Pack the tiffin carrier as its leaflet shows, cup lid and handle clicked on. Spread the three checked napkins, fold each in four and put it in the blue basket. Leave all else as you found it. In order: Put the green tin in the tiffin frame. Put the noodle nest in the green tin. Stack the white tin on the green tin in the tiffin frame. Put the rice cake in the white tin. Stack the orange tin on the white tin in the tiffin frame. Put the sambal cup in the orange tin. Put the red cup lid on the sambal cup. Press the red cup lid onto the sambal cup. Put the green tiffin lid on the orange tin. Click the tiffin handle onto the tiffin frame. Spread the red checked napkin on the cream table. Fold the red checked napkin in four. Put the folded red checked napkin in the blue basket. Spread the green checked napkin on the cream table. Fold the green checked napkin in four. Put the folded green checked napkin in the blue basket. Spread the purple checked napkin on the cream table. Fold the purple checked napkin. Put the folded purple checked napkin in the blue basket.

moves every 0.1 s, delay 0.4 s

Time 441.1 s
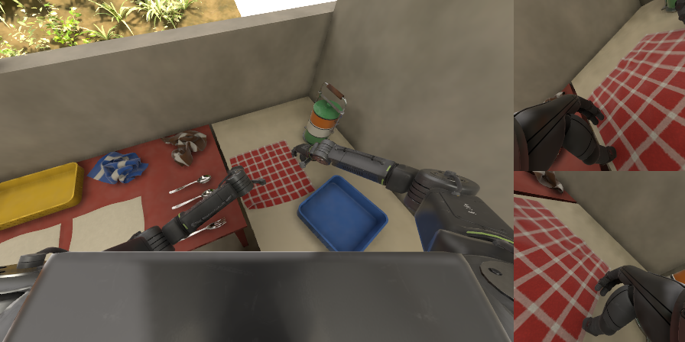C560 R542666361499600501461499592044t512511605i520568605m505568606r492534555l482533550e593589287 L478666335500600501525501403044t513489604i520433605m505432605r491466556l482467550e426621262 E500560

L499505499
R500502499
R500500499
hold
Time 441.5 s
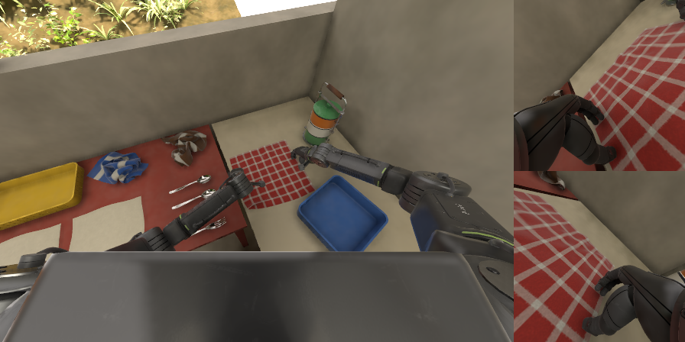C560 R542670361500600501461499592044t512511605i520568605m505568606r492534555l482533550e591590287 L478670335499600501525501403044t513489604i520433605m505432605r491466556l482467550e426621262 E500560

hold
R499500499 L499500499
R499501499 L499501499
R499502499
R500503499 L499502499
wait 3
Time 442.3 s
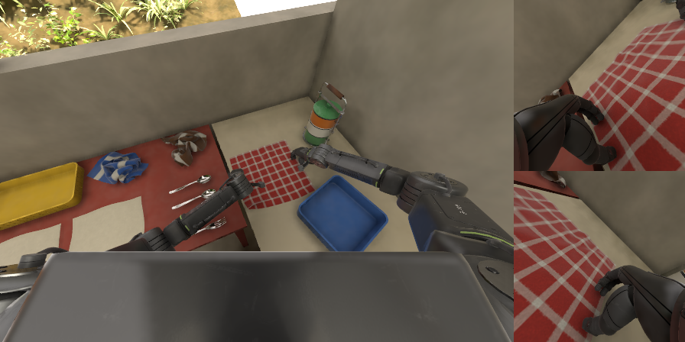C560 R542670361500600501461499592044t512511605i520568605m505568605r492534555l482533550e591591287 L478670335499600501525501403044t513489604i520433605m505432605r491466556l482467550e426621262 E500560

Lt499501500
L500503499
Lt499501500
Rt501500500 L500502499
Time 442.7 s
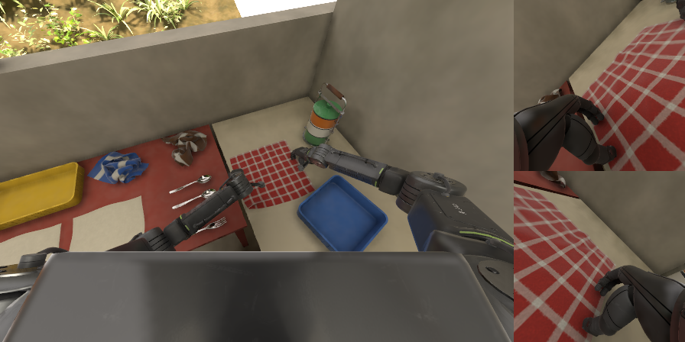C560 R542671362500600501461499592044t512511605i520568605m505568605r492534555l482533550e591591288 L478671336500600501525501403044t513488604i520433605m505432605r491466556l482467550e426621262 E500560

hold
Lt499502500
hold
Lt499502501m500500501
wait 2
L499503499499500500500
R499503499499500500500m500500499 L499503499498500500500
hold
R499502499 L499502499t500502500
Rm500500501 Lt500502499
hold
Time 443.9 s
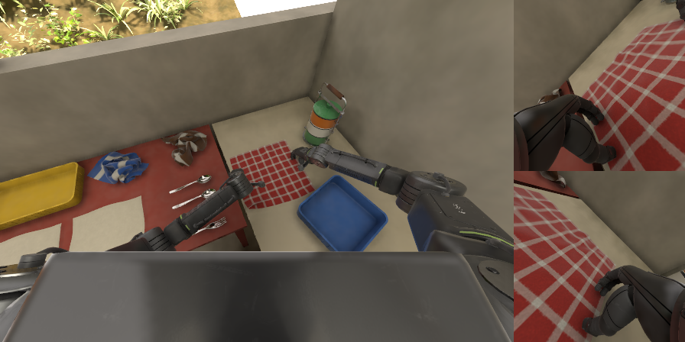C560 R542671362500600501461499592044t513511604i520568605m505568605r492534555l482533550e591591288 L478670336500600500525500403044t512489605i520433605m505432605r491466556l482467550e427621263 E500560

R500503498 L499503499
Lt501499500
hold
hold
Lt500499500
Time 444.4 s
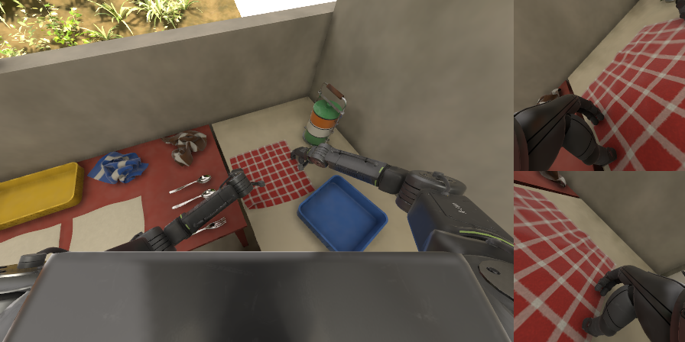C560 R542671362500600500461500592044t513511604i520568605m505567605r492534555l482533550e590591288 L478671336500600500525500403046t512491604i520433605m505433605r491466556l482467550e427621263 E500560

L499503499500500500500
Lt500499500
Li500499500
hold
Lt500498500
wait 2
Rt500504500i500498500m500498500 Lt500496500i500502500m500502500
Rt501512499i500494500m500494499r500500498l500500499 Lt501488499i500506500m500506499r500500498l501500499
Rt501520496i499490499m500491498l501500498 Lt501480497i499510499m500510498l501500498
R499504499t502522496i499489499m500490498r500500497 Lt502478496i499511499m500510498r500500497
Rt501516496i499490498m500492498l501500498 L500503499t501484496i499511498m500508498l501500498
Rt499487503i501504501m500504502r500500502l500500501 L500503498500500500500t500495499i500507499m500505500r500500498l501500498
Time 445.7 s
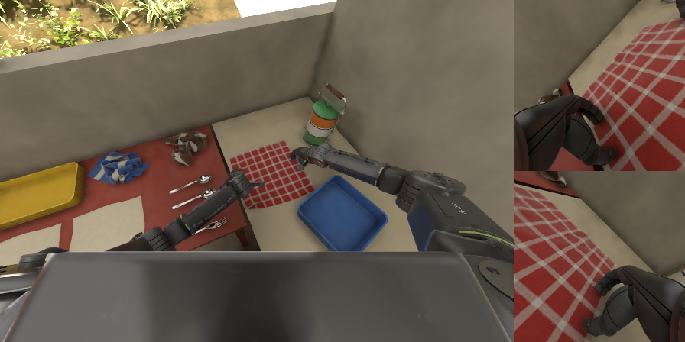C560 R542671362500600500461500592043t513511604i520567605m505567605r492534555l482533550e590591288 L478671336499600500525500403043t513489604i520433605m505433605r491466556l482467550e427621263 E500560

Ri501508502r500500502 Lt499502501i500503500r500500498
R500499499500500500500t499484503i501510502m500507502l500500502 L500499499t499505502m500501501r500500498l500500498
Rt499488501i501510501m500505501r500500501 Lt499503502i500501501m500501501r500500498l500500498
Rt499489501i501509501m500504501l500500501 Lt500500501i500502500m500501500r500500498
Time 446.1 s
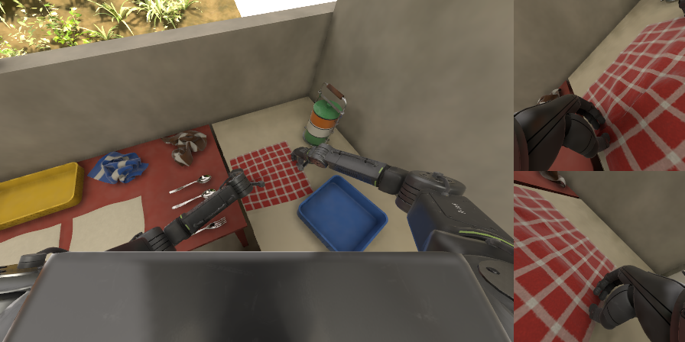C560 R542671362500600501461499592010t514533601i519556604m505556603r492533552l483533548e590591288 L478671336500600500525500403010t514467601i519444604m505445603r492466553l483467547e427621262 E500560

Rt499491501 Li500503500m500502500r500500498l500499498
Lt500497500m500503500r500499498
Rt500494500 Lt500499500m500501500
Rt500496500i500501500 Lt500501501m500500501l500499500
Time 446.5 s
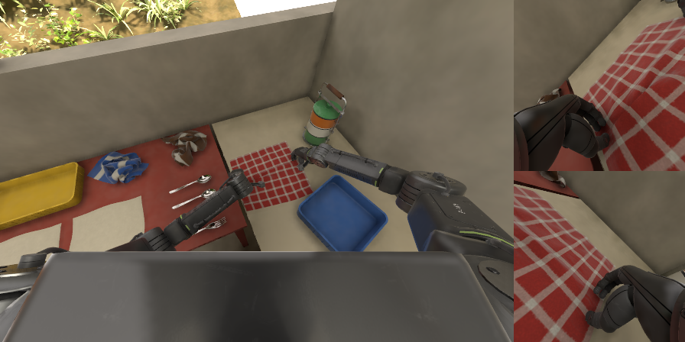C560 R542671362500600501461499592033t513518604i520564605m505563605r492533555l482533550e590591288 L478671336500600500525500403012t513470603i519446604m505446604r492467550l482467545e427621262 E500560

Ri500499500 Lm500500501r500499500l500500501
Rt500498500 Lt500503501i501500501r500499501
Rt500499500i500498499 L499502499t499504501m500499500r500500503l501501503
Ri500497499 Lt499505501i501499501m500498500r500501506l500501502
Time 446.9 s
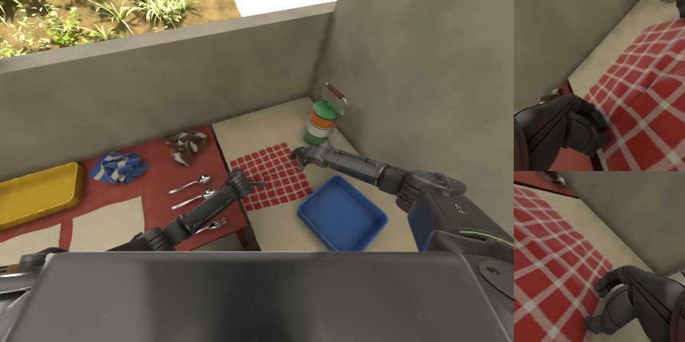C560 R542670362500600501461499592041t512512604i520568606m505564605r492533555l482533550e591591287 L478671336500600500525500403008t513469603i519448604m505448605r492466548l482465544e427621262 E500560

Rt501500500 Lt499503501m500499500l500501505
Lt499499501i500504500m500504500r500500504
Rt500501500i500499500
Lt499498501i500504500
Rt500501500 L499502500t500497500i500505500m500504500
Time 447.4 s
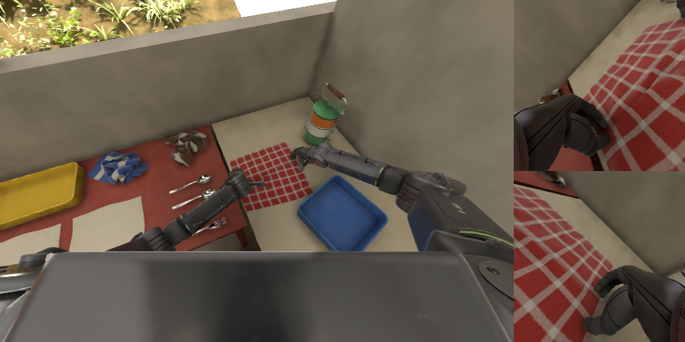C560 R542671362500600501461499592039t512512604i520565605m505564605r492533555l482533550e591591288 L478671336500600500525500403010t513470603i520449605m505447605r492466554l482467547e427621262 E500560

Rt500502500m500499500 L499502500t500496500i500504500
Lt500496500i500505500m500504501
Lt500496500i500505499m500504500
Lt500496500i500505499m500505500
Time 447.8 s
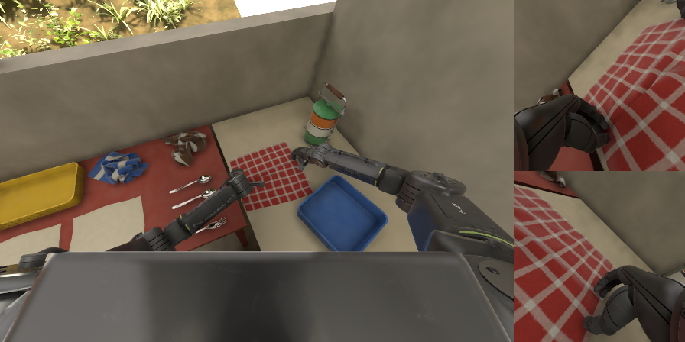C560 R542671362500600501461499592038t512513604i520564605m505565605r492533555l482533550e590591288 L478670336500600500525500403003t513468604i520453605m505452605r492466555l482467550e426621262 E500560

Rt501502500 Lt500495500i500505499m500505500
L499502500t500494500m500506500
Lt501493498i498502499m500503498
Rt500502500 L499502499t502483494i497506497m499508495r500500498l500500499
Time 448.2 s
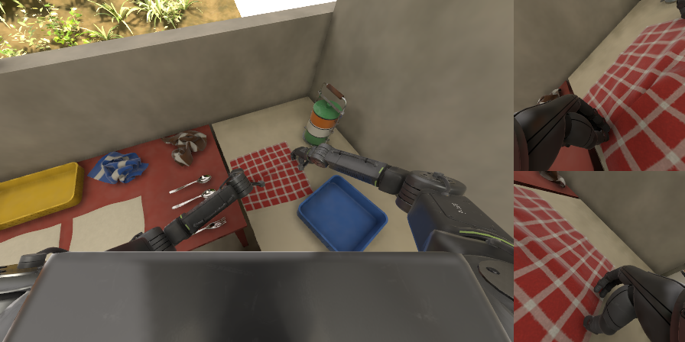C560 R542671362500600501461499592037t512514604i520564605m505564605r492533555l482533550e590591288 L478670336500600500525500403000t512466605i520458605m505456606r492466555l482467550e427621262 E500560

Rm500499500 Lt503474489i495511495m498512493l501500498
Lt503474489m498512494r500500497
Ll501500498
Lr500500498l500500498
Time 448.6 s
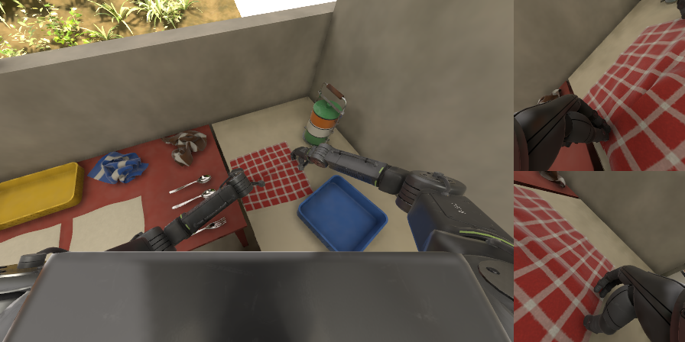C560 R542670362500600501461499592036t513515604i520564605m505564605r492533555l482533550e590591288 L478670336500600500525500403000t512464605i520459605m506459605r492466555l482467549e427621262 E500560

Rt500502500 Lr500500498l500500498
Rt500500501i500502500m500502500 Lr500500498l500500498
R500498497t500497501i500504500m500504500 Lr500500498
R500495495t501496500m500505500 Lr500500498l500499498
R501492494t501495500m500503500 Lr500500498
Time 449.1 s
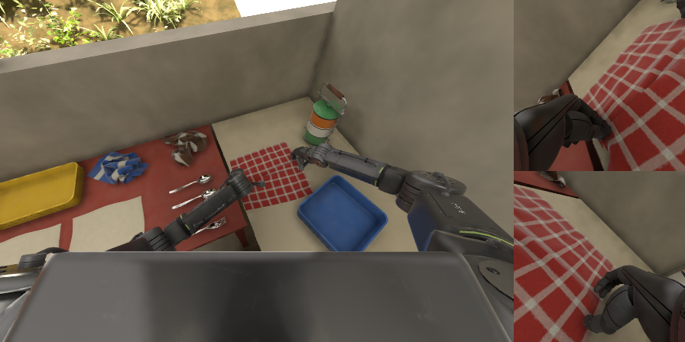C560 R542670362500600500461499592036t513515604i520564605m505564605r492533555l482533550e590591288 L478670336500600500525500403000t513460605i522461605m505462605r492466551l482467546e427621262 E500560

R502490494t500497499m500501500
R501491495501500500500 Lr499499499l500499499
R500495497t499500500
hold
Lr500499499
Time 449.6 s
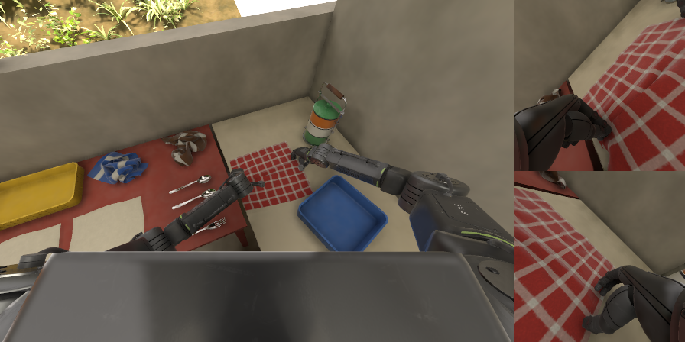C560 R542669361500600500461499592044t513511605i520568605m505568605r492533555l482533550e592590286 L478670336500600500525500403000t513460605i522461605m505462605r492466549l482466544e427621262 E500560

hold
Lr500499499
hold
hold
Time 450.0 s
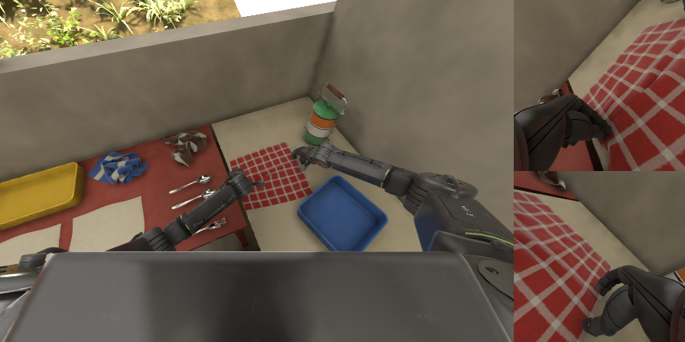C560 R542667360500600501461499592044t512511605i520568605m505568605r492533555l482533550e593590286 L478670336500600500525500403000t513460605i522461605m505462605r492464547l482465543e427621262 E500560

R500499499500501500500t500497500i500503501m500503500 L499498499500499500500
R499499499500502500500 L499494499500498500500
R499499499499503500500m500502500 L499491499500497499500
L499490499501497499500
R500499499500502500500 L500492499
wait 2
R499500499 Lt499503500i498497501m501497500r500501502l500501502
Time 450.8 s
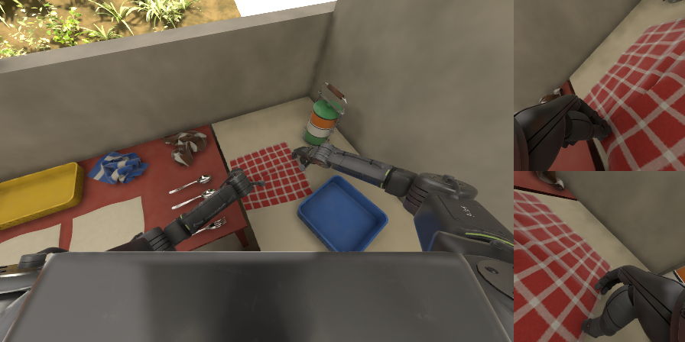C560 R542667360500600501464499593049t512508605i520571606m505571605r492533555l482533550e593590285 L478669335500600500527500404000t513460604i522461605m505462605r492464547l482465543e427621262 E500560

Lr500501505l500501504
L499500499r500501506l500501505
Lr500501505l501501504
Lt500500499m499499500
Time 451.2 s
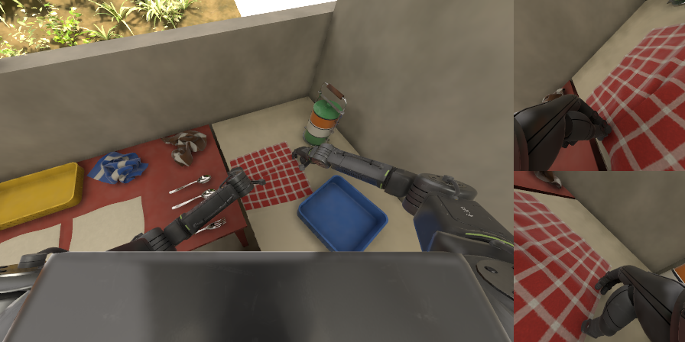C560 R543667360500600501465499594050t512508605i520571606m505571605r492533555l482533550e593590285 L478667335500600501529501404000t513460604i522461605m505462605r492464547l482465543e427621262 E500560

Rt500498500i500502500m500502500 Ll500500501
R499499499t500493500i500507500m500508500 Lt500504500i501498500m499495501r500500501l500500501
R498499498t500487500i500513500m500513500 L498499500t500515501i502487502m500484503
R497499498 L498499501499500500500t500525501i501479501m500477502r500500501
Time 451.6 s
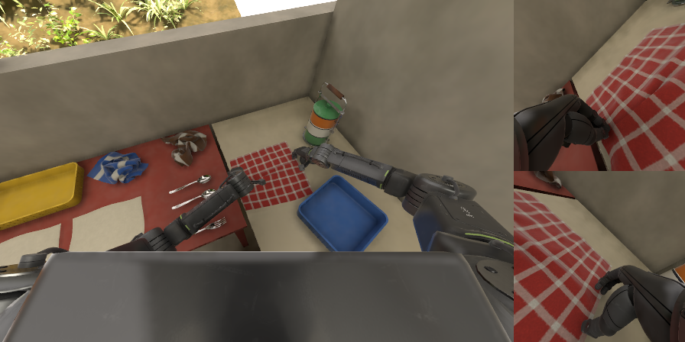C560 R543667360500600501465499594050t512508605i520571606m505571605r492533555l482533550e593590285 L478667335500600501529501404000t513462604i520457606m505459605r492466554l482467548e427621262 E500560

R497500498 L497499501t500523500i500481500m500478500l500500501
Li499486498m500486499
R498500499
Li499496499m501498499
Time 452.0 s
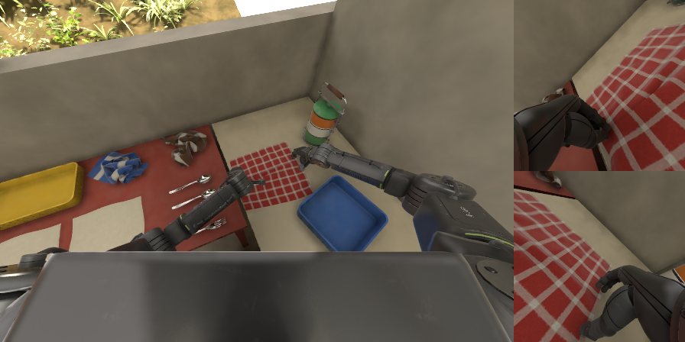C560 R542667360500600501465499594069t512499605i520581606m506580605r492533555l482533550e593591285 L478667336500600501528501404008t513470605i522450607m504450606r492466555l482467549e427621262 E500560

R499499499
hold
hold
hold
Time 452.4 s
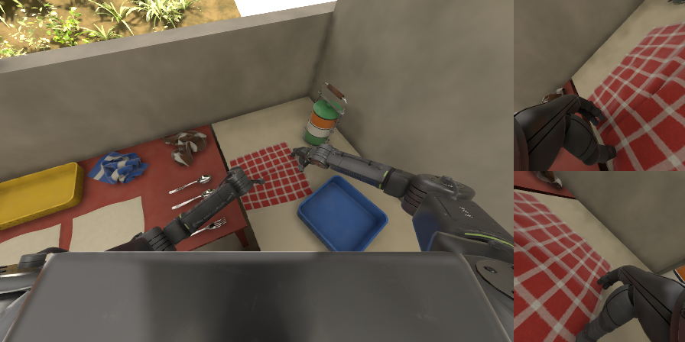C560 R542668359499600501465499594076t512495605i520584606m506584605r492533555l482533550e593591285 L477667336500600500528500404044t513489604i521433605m504432606r492466555l482467550e427621262 E500560

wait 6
Rt500499500m500501500 L499500501
R500500498 L499500502
R500502498 L498501504501500501500
R500503498 L498502504
R500503498 L499504503
R500503499 L499506501
